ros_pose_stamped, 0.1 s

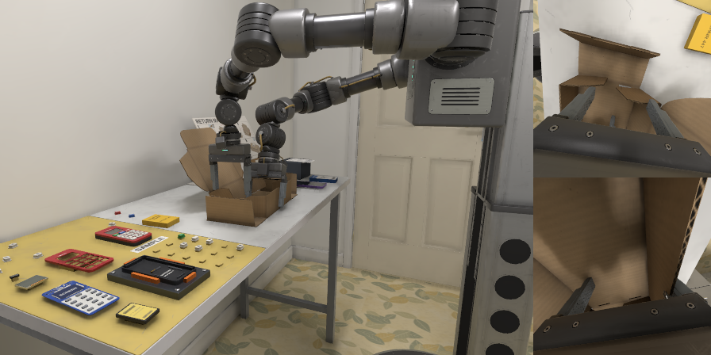R 526 21 19, -1 35 -94, -100 7 4, 100. L 591 121 86, -2 0 -100, 100 -6 -2, 89. Base. Camera 186 1013 308, 31 -93 -20, -95 -32 0
right_pose: {position: {x: 0.5255, y: 0.0208, z: 0.0192}, orientation: {x: -0.670, y: 0.722, z: 0.132, w: 0.115}}
right_gripper: {position: 0.0996}
left_pose: {position: {x: 0.5910, y: 0.1209, z: 0.0859}, orientation: {x: -0.728, y: -0.686, z: 0.007, w: 0.009}}
left_gripper: {position: 0.0894}
base: {forward: 0.0000, left: 0.0000, turn_left: 0.000}

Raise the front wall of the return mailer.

right_pose: {position: {x: 0.5269, y: 0.0204, z: 0.0111}, orientation: {x: -0.669, y: 0.722, z: 0.141, w: 0.105}}
right_gripper: {position: 0.0998}
left_pose: {position: {x: 0.5738, y: 0.1235, z: 0.0737}, orientation: {x: -0.731, y: -0.682, z: 0.021, w: 0.021}}
left_gripper: {position: 0.0892}
base: {forward: 0.0002, left: 0.0000, turn_left: 0.000}
